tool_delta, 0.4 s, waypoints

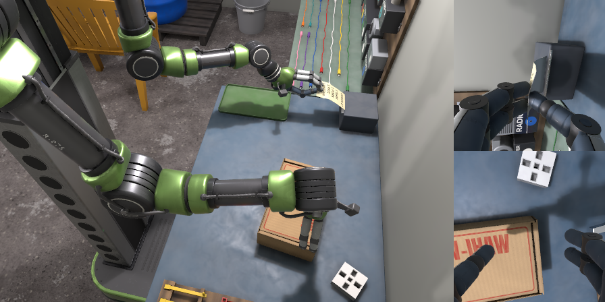R 175 763 354, 5 99 -15, -38 -12 -92, 80, tips 0 -49 146, 12 48 147, -12 48 147. L 268 776 854, 96 20 -19, -19 98 5, 0, tips 0 6 145, 12 -7 146, -12 -7 146. Base. Camera 1684, -3 79 61, 100 4 0

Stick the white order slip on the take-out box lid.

R500500500500500500501t500500500i500500500m500500500 L594479464501507501500t500493496i500506497m500506497 B500500500
